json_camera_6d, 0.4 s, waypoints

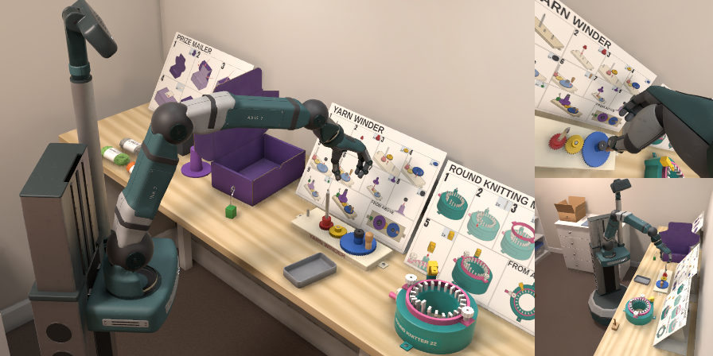R 215 -12 2100, 1 84 55, 94 -20 29, 43, tips 15 18 125, 21 76 125, 4 76 125. Base. Camera 1313, 0 -85 -52
{"arm": {"position": [0.215, -0.012, 2.100], "rotation": [-0.351, -0.508, 0.787, 0.936, -0.198, 0.290], "gripper": 0.043, "thumb": [0.015, 0.018, 0.125], "index": [0.021, 0.076, 0.125], "middle": [0.004, 0.076, 0.125]}, "base": [0.000, 0.000, 0.000]}

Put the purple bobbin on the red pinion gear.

{"arm": {"position": [0.112, -0.112, 2.150], "rotation": [-0.559, -0.450, 0.696, 0.829, -0.301, 0.471], "gripper": 0.043, "thumb": [0.015, 0.018, 0.124], "index": [0.021, 0.076, 0.125], "middle": [0.004, 0.076, 0.125]}, "base": [0.000, 0.000, 0.000]}
